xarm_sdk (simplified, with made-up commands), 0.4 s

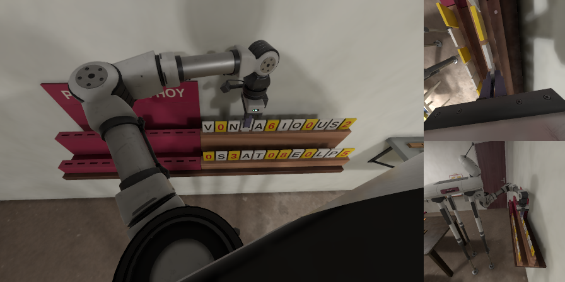R 560 -299 1019, -1 0 -100, 93 -37 -1, 5. Base. Head -23 52. Camera 239 -29 1429, 56 -24 -79, -39 -92 0
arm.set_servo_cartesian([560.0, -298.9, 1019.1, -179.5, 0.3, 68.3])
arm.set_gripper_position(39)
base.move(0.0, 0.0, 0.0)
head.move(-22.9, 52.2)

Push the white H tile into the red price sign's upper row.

arm.set_servo_cartesian([561.2, -293.9, 1084.3, -179.5, 0.2, 68.3])
arm.set_gripper_position(0)
base.move(-0.1, -0.1, 0.0)
head.move(-22.8, 52.2)
